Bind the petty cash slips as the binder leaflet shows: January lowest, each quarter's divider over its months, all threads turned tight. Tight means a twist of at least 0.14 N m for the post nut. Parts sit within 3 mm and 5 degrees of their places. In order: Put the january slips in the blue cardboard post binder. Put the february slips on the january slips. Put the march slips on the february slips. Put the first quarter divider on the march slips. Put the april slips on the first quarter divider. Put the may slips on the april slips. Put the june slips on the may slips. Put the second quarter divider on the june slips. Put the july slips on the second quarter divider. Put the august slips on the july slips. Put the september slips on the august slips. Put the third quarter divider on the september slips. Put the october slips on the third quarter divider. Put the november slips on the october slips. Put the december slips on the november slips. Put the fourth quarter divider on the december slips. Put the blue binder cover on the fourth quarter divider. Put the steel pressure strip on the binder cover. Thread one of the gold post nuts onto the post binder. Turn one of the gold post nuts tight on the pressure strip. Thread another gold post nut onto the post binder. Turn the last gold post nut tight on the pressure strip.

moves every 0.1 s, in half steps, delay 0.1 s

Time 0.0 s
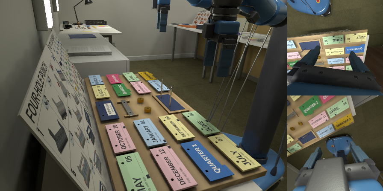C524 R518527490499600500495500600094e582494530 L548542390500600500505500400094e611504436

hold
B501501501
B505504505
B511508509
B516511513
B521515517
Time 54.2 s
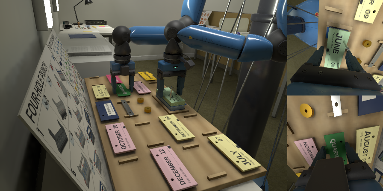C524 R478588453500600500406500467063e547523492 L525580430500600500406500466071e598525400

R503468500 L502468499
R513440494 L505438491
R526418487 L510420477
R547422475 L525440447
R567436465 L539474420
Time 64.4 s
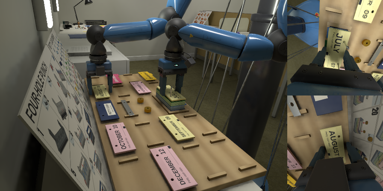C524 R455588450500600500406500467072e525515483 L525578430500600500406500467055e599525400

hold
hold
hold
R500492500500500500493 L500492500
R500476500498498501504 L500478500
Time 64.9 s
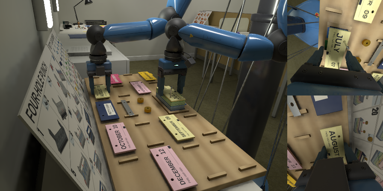C524 R455587450500600500406500467055e525515483 L525578430500600500406500467071e599525400

R512452498 L498456491
R526426494500500500500 L500428477
R548418487 L501432450
R572430481 L502466419
R589452477 L502502399
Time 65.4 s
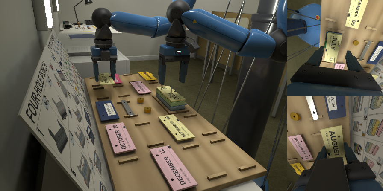C524 R462571448499600499406499466055e532518485 L525564422500600500406500467071e599525400

R600468474 L501522395
R603480472 L500538400
R604488473 L501550405
R605494475 L500548416
R604498473 L501540433
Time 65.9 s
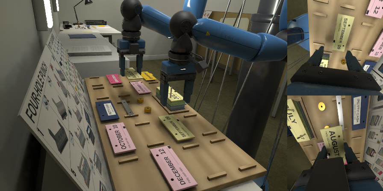C524 R490564440499600499406499466055e548523489 L524573395500600501406500467071e603525400

R606502472 L500530452
R606502472 L499520470
R597502477 L500510484
R579504481500500497500 L501504494
R560506486
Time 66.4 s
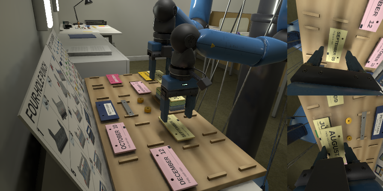C524 R515564433499600499406499466055e560525497 L524579386500600500406500467071e602525400

R540506489
R525504493
R515502496
R506500498
hold
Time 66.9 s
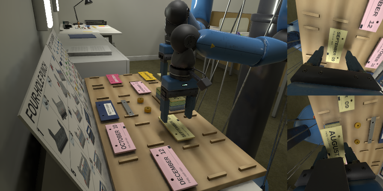C524 R525565430500600500406500466055e562525499 L524579385500600500406500467071e603525400

hold
R500504500
R499510498500502500500
R500516500
R500516500
R500516500
